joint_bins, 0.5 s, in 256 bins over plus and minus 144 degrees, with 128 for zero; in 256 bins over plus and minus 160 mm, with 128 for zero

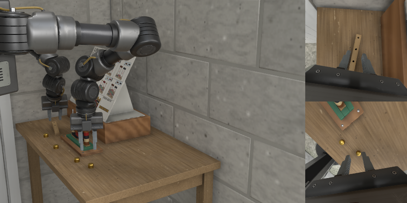R joints 88 32 -126 129 -59 -26 -41, 360 -230 76, 5 4 -100, 66 -75 0, 34. L joints 84 2 -124 78 -74 -20 43, 576 171 57, 29 37 -88, 79 -61 0, 34. Torso joints 775. Camera -583 -1118 589, 81 53 -26, 54 -84 -1

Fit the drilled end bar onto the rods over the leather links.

125 129 129 126 127 129 119 80 128 128 128 128 128 128 128 79 128
